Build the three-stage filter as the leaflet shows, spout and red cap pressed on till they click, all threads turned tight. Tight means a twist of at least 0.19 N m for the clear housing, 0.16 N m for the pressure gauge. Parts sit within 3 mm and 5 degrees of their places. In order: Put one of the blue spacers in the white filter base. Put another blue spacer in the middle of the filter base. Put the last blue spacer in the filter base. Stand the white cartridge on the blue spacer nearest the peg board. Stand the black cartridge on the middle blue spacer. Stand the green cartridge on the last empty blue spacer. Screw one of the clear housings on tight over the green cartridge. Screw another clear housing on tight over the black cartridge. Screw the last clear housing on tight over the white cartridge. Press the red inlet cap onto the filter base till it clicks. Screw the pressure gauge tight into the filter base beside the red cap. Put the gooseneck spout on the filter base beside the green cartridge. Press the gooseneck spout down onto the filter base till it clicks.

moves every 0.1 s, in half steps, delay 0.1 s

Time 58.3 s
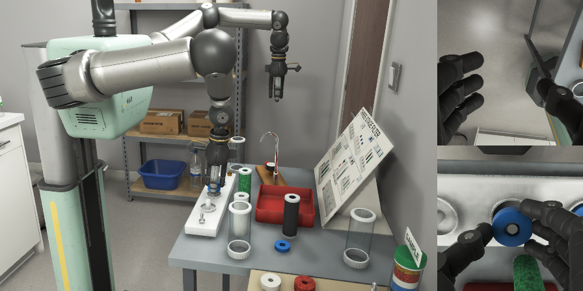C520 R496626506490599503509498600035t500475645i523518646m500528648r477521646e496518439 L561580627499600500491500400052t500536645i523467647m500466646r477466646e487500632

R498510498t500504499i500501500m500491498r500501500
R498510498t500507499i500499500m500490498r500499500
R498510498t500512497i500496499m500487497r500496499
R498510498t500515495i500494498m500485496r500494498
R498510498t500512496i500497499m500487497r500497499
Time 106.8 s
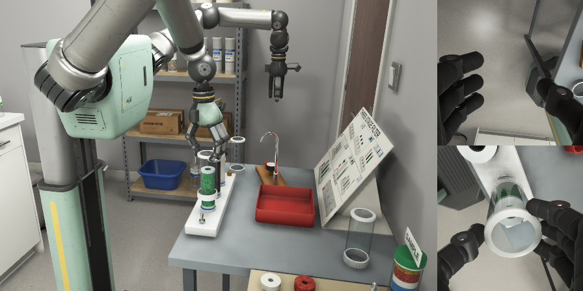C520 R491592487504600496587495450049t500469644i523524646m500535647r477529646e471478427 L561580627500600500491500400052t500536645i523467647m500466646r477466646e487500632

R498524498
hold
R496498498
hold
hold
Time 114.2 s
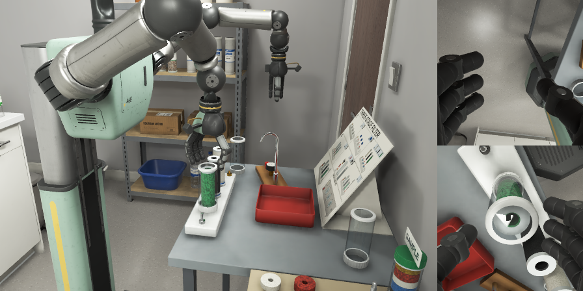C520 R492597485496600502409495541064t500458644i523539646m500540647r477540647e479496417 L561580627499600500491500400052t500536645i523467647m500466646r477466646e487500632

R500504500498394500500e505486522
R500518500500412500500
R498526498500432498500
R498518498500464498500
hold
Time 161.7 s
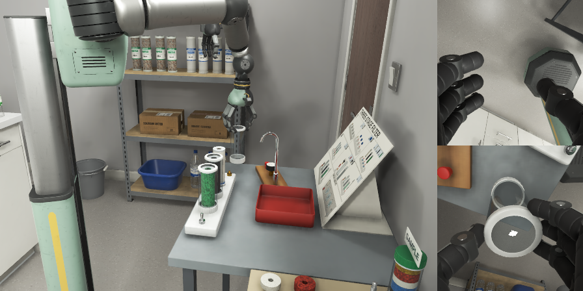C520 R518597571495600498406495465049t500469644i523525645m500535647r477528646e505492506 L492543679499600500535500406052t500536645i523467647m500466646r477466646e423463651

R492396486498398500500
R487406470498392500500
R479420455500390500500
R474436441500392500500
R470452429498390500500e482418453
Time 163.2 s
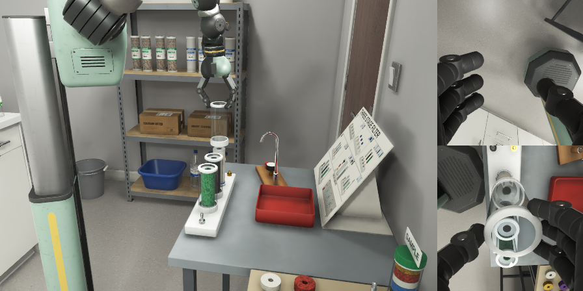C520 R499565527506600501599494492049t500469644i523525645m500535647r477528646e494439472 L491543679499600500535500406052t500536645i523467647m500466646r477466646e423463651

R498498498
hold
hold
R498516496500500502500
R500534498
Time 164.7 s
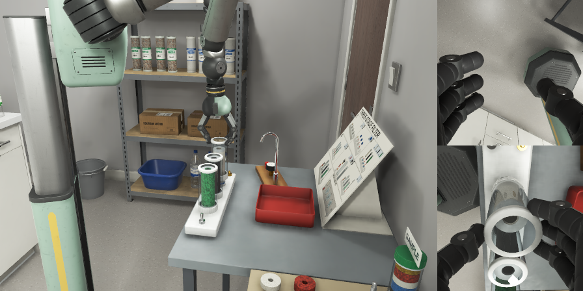C520 R499596527505600500600495493049t500469644i523525645m500535647r477528646e510466480 L492543679499600500535500406052t500536645i523467647m500466646r477466646e423463651

hold
hold
R498498498
R498502498e506512496
R498506498e508518496
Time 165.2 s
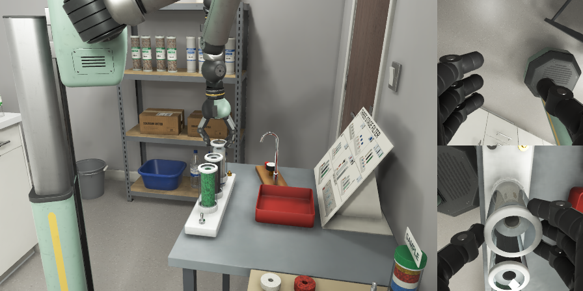C520 R499597527505600500600495493049t500469644i523525645m500535647r477528646e510467480 L491543679499600500535500406052t500536645i523467647m500466646r477466646e423463651

R500508498e510522494
R498508498e510524494
R498508496
R496508496i500490497r500488497
R498506498
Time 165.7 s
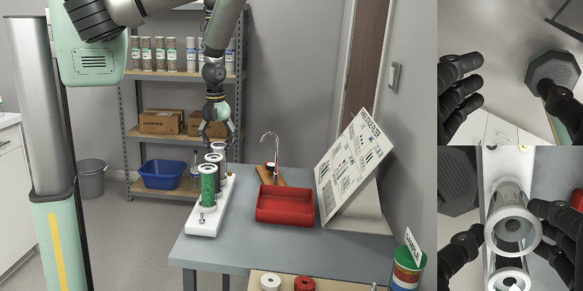C520 R499600527505600501600495493049t500469644i523525645m500535647r477528646e513472479 L492543679499600500535500406052t500536645i523467647m500466646r477466646e423463651

R498496496
hold
hold
hold
hold
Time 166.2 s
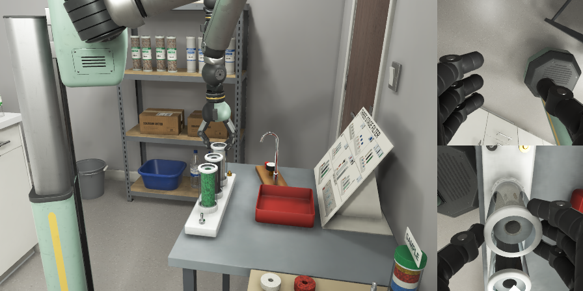C520 R499600528505600501600495493049t500469644i523524645m500535647r477528646e513473479 L492543679499600500535500406052t500536645i523467647m500466646r477466646e423463651

hold
R498498496500526500500
R500498498500558500500e512528488
R500498498500586500500e517544479
R502498498500604500500
R502498498500610500500
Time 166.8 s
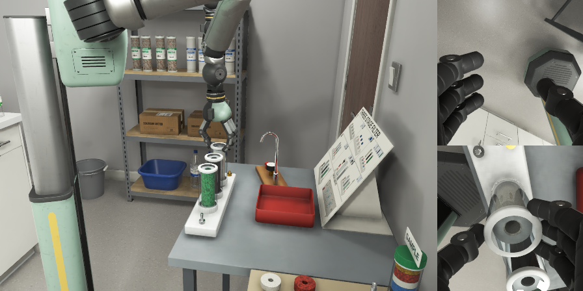C520 R499600528505600498590495456049t500469644i523524645m500535647r477528646e515478476 L492543679499600500535500406052t500536645i523467647m500466646r477466646e423463651

R504498498502612500500
R504498496502612500500
R504498496500612500500
R504498496500614500500e506524488
R504498494502612500500
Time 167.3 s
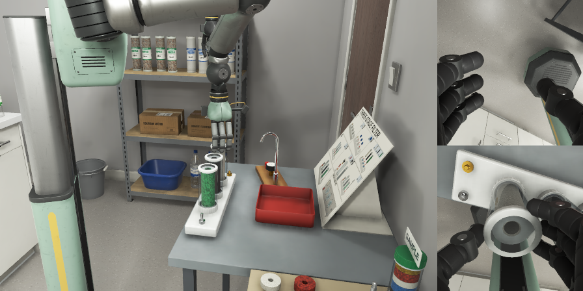C520 R500600528500600495497495400049t500469644i523524645m500535647r477528646e517488472 L492543679499600500535500406052t500536645i523467647m500466646r477466646e423463651

R504498494502612500500
R502498492500612500500e503526480
R502498492500614500500e501514484
R502498492500614498500e503512480
R500498490502612498500e501522476
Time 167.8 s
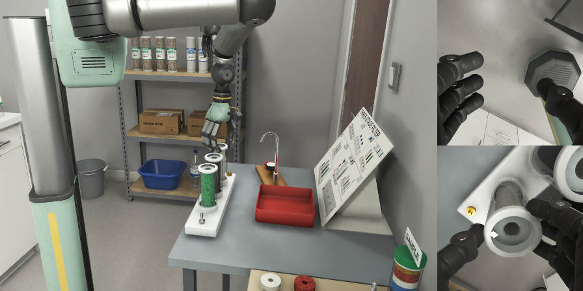C520 R500600527496600496417494445049t500469644i523524645m500535647r477528646e518492466 L492543679499600500535500406052t500536645i523467647m500466646r477466646e423463651

R500498490502614500500e503526472 Le508498498
R500498490502612500500e501524474 Le508500498
R498500490500612500500e501526478
R496498492500610500500e501524484
R496498492500612500500e499522482
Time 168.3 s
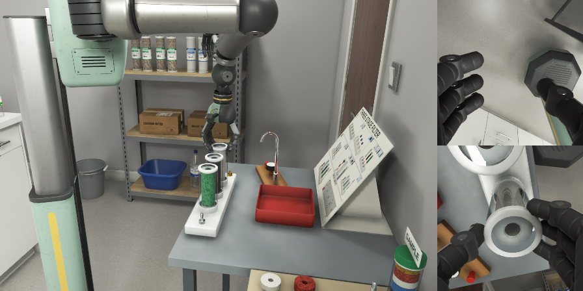C520 R500600526495600502410495544049t500469644i523524645m500535647r477528646e518499459 L492543679499600500535500406052t500536645i523467647m500466646r477466646e423463651

R496498492500614500500e500512488
R494500492500612500500e500506494
R492498494500610498500e500496508
R492498496500610498500e500494512
R494500496502612500500e500500508
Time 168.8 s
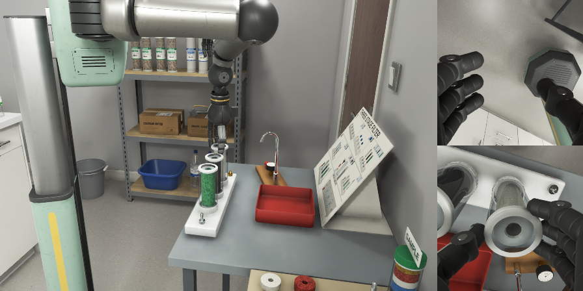C520 R499600526499600505494495600049t500469644i523524645m500535647r477529646e518501457 L492543679499600500535500406052t500536645i523467647m500466646r477466646e423463651

R494500496502610500500e501490516
R494498496500592500500e501490520
R494498496500570500500
R496498496500540500500
hold
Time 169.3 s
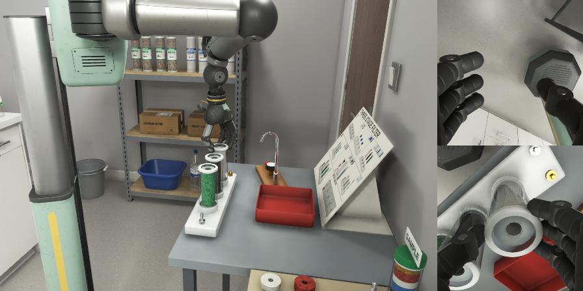C520 R499601527503600504575495566049t500469644i523525645m500536647r477529646e518501460 L492543679499600500535500406052t500536645i523467647m500466646r477466646e423462651

R496498494
hold
R498498496500500500500
hold
hold
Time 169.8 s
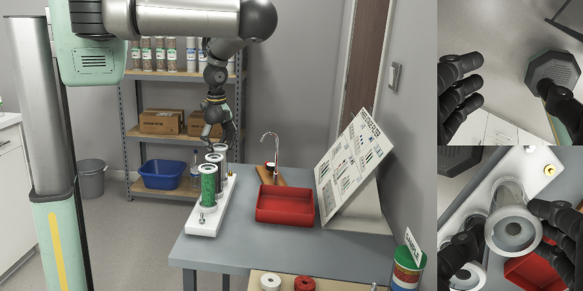C520 R499601527503600503579495561049t500469644i523525645m500535647r477529646e518501460 L492543679499600500535500406052t500536645i523467647m500466646r477466646e423462651

hold
R498498496500500500500
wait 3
Rt500523493m500478494r500488498
R496498496500496500500t500511497i500495499m500489498r500494499
R496498494t500499500i500500501m500500501r500500499
R496500494502496500500i500501500m500501500r500501500
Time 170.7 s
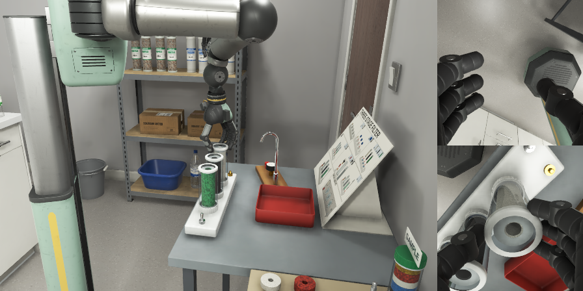C520 R499601527503600503579496561049t500469644i523525645m500536647r477529646e518501461 L492543679499600500535500406052t500536645i523467647m500466646r477466646e423462651

R496496494500492500500
R496484494500472500500t500499500i500500499m500500499r500501500
R496472498500448500500i500500499m500500499r500501500
R496476498500420500500t500494500i500504500m500504500r500506500
R500488500500400498500t500492500i500512501m500507500r500509500e500476500
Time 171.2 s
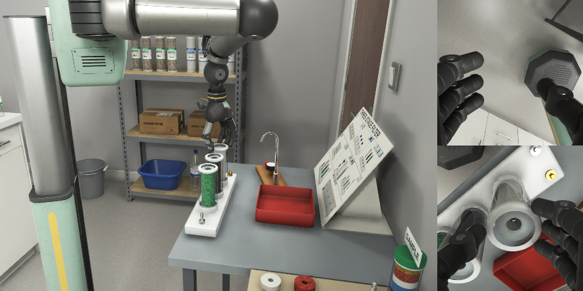C520 R499598527502600504566496575053t500467644i523527645m500538647r477531646e518499459 L492543679499600500535500406052t500536645i523467647m500466646r477466646e423462651

R500496500500394498500m500505500e500474502
R500498500498392500500m500501500
R500500498498390500500t500497500m500498500
R502498500500392500500m500497500
R500498498500390500500i500501500e497476518
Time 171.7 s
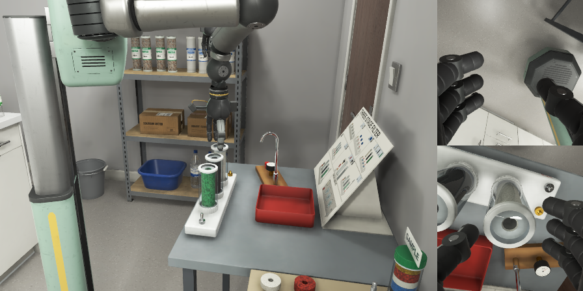C520 R499596527498600504474496597065t500460644i523539646m500543647r477540646e518493460 L492543679499600500535500406052t500536645i523467647m500466646r477466646e423463651

R498498500500390500500m500498500
R500498500500392498500
R500498500500394498500e495476528
R500500498500390500500
R500498500500390500500
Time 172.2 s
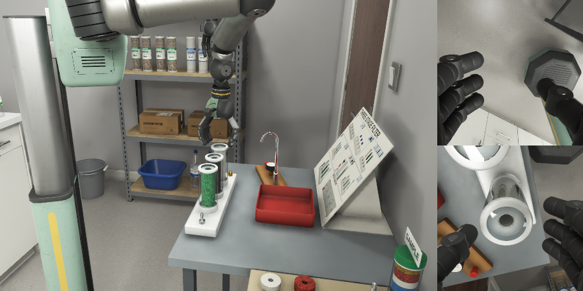C520 R499596527496600501404496529064t500459644i523539646m500540647r477540646e518487465 L492543679499600500535500406052t500536645i523467647m500466646r477466646e423462651

R498498500500394498500
R500498498500392498500e491472530
R500500498500390500500
R498500500500390500500
R498502500500390500500e489474530
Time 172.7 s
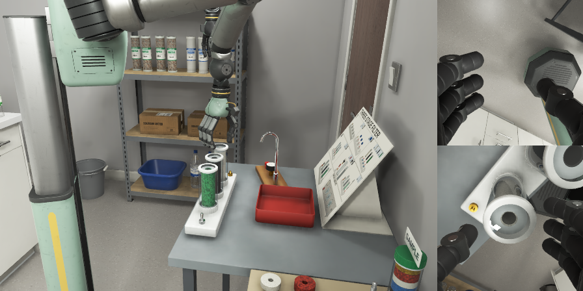C520 R500596528497600497426496433064t500459644i523539646m500540647r477540646e516480472 L492543679499600500535500406052t500536645i523467647m500466646r477466646e423462651

R500506498500394498500
R500516498500410498500
R498522498500434500500
R498516498500462500500
hold
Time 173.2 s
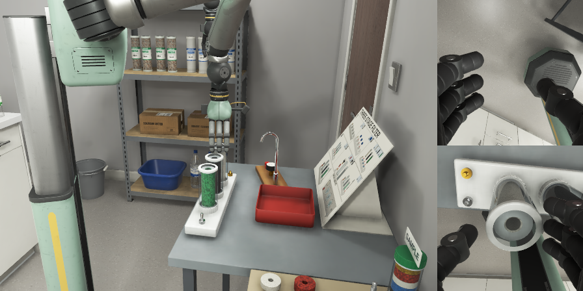C520 R500600528500600496503496400064t500459644i523539646m500540647r477540646e514476478 L492543679499600500535500406052t500536645i523467647m500466646r477466646e423462651

hold
R498498496
Rt500502500i500498500m500498499r500498500
R502500496t500505500i500495500m500495499r500495500
R504500494t500509500i500492500m500492500r500491500
R504498494t500511500i500489500m500500501r500489500
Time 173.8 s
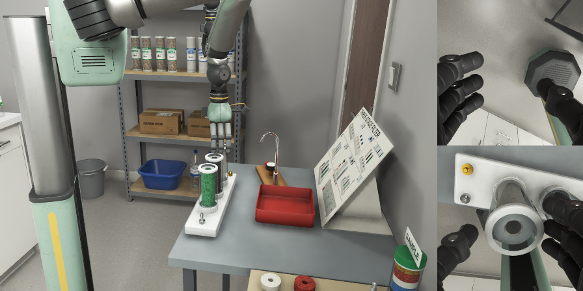C520 R500601528501600496509496400061t500460644i523538646m500539646r477538646e514476479 L492543679499600500535500406052t500536645i523467647m500466646r477466646e423462651

Rt500508500i500494500m500500501r500493500
Ri500499500m500497500r500499500
Rt500514497i500497499m500490499r500496499
Rt500523492i500491497m500485497r500490497
R498500496500506500500t500523492i500491498r500489497
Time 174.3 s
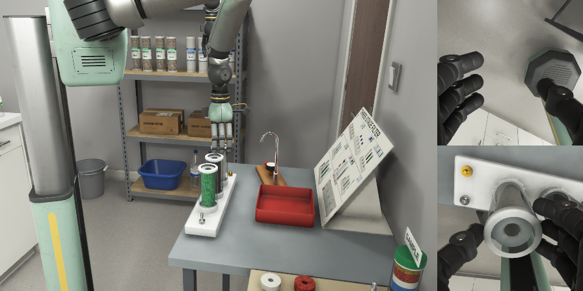C520 R501601528501600496509496400051t500468645i523530646m500536647r477531647e514476478 L492543679499600500535500406052t500536645i523467647m500466646r477466646e423462651

R500500494500528500500t500526491i500489498m500481496r500485497
R500498494500554500500i500492499e506512490
R502498492502580500500r500485497
R502500492502602500500m500480496
R502500492502610500500e509526476
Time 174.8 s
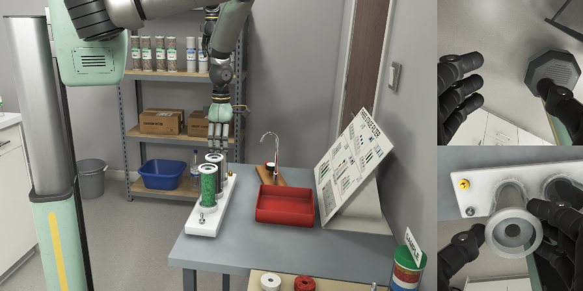C520 R501601528499600496471496404049t500469644i523524645m500536647r477530646e515479475 L492543679499600500535500406052t500536645i523467647m500466646r477466646e423462651

R500500492502610500500
R500498492500608500500
R500500490500610500500
R500500490502612500500e507528468
R500498492502610500500e505522472
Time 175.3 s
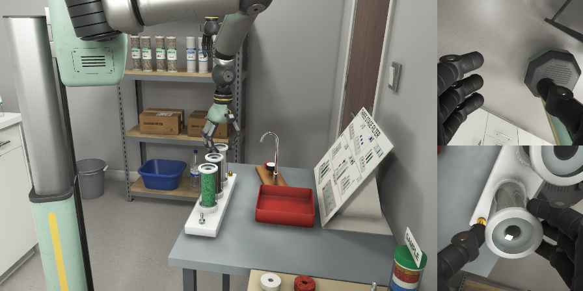C520 R501601526496600498403496475049t500470644i523524645m500536647r477530646e517487467 L492543679499600500535500406052t500536645i523467647m500466646r477466646e423462651

R498500492500612500500e505526474
R498500492500612498500e503528480
R498500492500610498500e501528484
R498500494500610498500e502524488
R498500494500612500500
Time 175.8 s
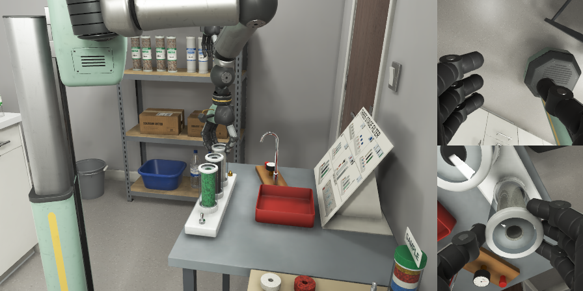C520 R500601526497600502429496570049t500470644i523524645m500536647r477530646e518494461 L491543679499600500535500406052t500536645i523467647m500466646r477466646e423462651

R498500494500608500500
R498500496500600498500e502516500
R498500496500588498500
R498500494500564498500
R500500494500542500500
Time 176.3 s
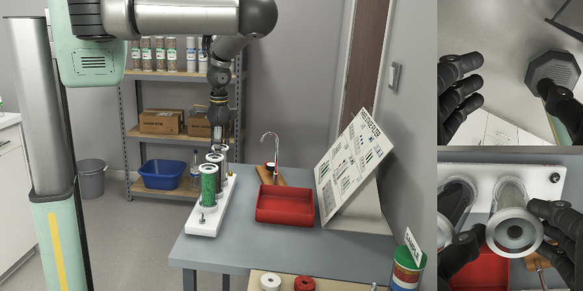C520 R499601526500600504517496598049t500470644i523524645m500537647r477530647e518499459 L491543679499600500535500406052t500536645i523467647m500466646r477466646e423463651

R500500494500532500500r500483496
R500500494500530500500
R500500494500530500500
R502500494500528498500
R502500494498520498500
